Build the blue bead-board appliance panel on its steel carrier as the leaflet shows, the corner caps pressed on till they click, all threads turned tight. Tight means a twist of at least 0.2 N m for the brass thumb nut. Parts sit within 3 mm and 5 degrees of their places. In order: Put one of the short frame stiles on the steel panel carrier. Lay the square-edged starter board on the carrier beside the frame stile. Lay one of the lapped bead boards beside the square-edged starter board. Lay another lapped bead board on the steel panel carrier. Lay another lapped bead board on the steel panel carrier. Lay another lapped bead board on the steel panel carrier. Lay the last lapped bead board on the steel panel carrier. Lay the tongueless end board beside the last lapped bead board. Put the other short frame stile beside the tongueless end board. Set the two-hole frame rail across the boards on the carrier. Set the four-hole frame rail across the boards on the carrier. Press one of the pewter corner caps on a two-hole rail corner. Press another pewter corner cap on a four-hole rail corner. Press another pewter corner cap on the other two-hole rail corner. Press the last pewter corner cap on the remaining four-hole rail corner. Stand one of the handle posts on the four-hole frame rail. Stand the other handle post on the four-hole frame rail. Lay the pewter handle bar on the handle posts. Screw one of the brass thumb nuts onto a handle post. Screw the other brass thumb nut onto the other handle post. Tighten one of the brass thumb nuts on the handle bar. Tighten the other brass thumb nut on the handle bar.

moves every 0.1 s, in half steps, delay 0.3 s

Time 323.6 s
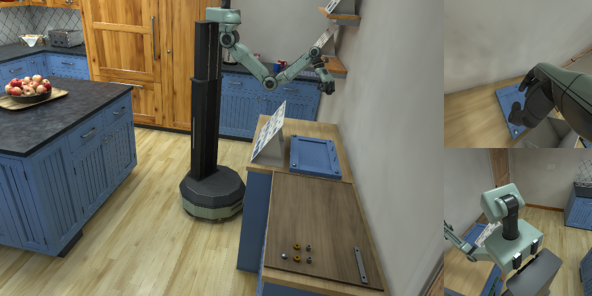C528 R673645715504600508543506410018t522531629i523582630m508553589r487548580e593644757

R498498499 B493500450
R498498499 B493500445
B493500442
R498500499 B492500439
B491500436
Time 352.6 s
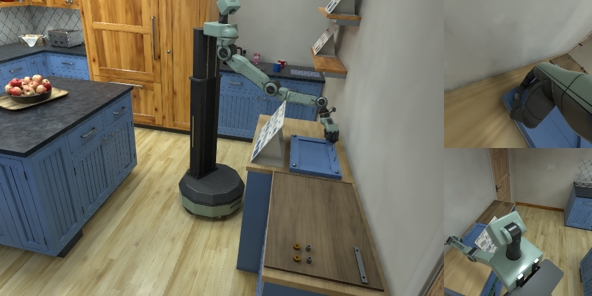C528 R694718693507600502530500405006t522537628i524572630m508554576r487552567e599652755

hold
R500500500t501507497i501494497
R500498500t500501500i500499500
R499496499t500499500i500501500
R499492499
R492472497t500499500i500501500
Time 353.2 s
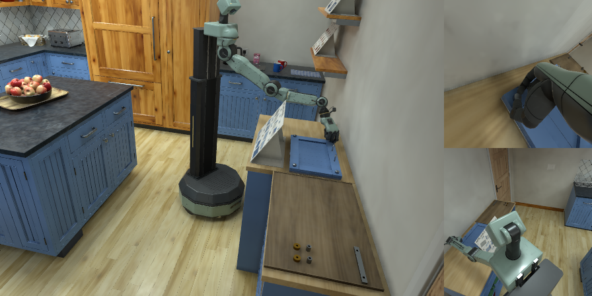C528 R694718693506600502530500405006t522537629i524572631m508554576r487552567e599653756

R486446494t500498500i500502500
R477424492t500495500i499506500m500499506r500498505
R473408490i499507500m500500507r500496508
R472400489t500498500m500500507r500497509
R472396489t501501500m500500507r500499507
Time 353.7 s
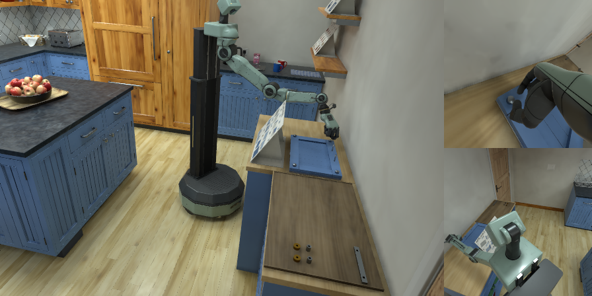C528 R692709692507600502530500405010t521535629i524574631m508554576r487552567e597656756

R469396486m500499506r500500505
R467396485m500499505
R463400475
R460406463
R455416449
